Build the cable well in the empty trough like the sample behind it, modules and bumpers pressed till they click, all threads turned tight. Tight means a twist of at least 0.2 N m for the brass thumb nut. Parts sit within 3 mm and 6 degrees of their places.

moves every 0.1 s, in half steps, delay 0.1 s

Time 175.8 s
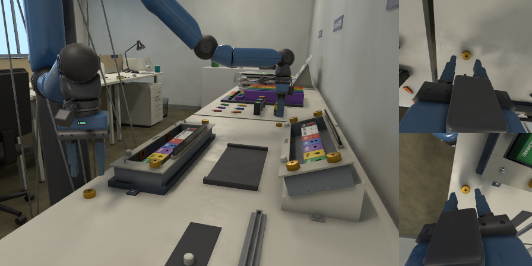C516 R442571402500600500598500518044e396530464 L585572563500600499474499403044e506504559

hold
hold
hold
hold
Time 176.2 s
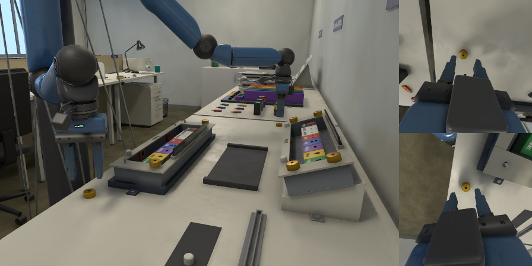C516 R441572400500600500598500518044e396530464 L585571561500600500474500403044e505504558

hold
hold
hold
R500510500 L500508500
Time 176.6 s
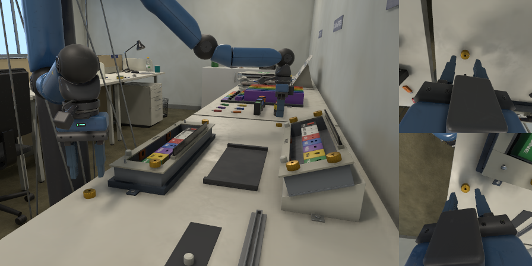C516 R442572401500600500598500518044e396530464 L585572562500600500474500403044e505504559

R500520500 L500520503
R500536500 L500536503
R500548497500500500490 L501546502500498500490
R500540497 L501540502
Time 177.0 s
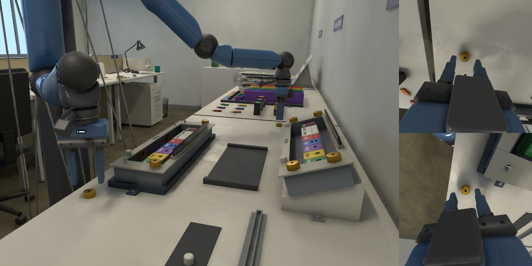C516 R442575400500600500598500518044e395530464 L585575562500600500474500403044e506503559

R499526498 L500524500
R498512501 L498510501
L498502501
R500500500
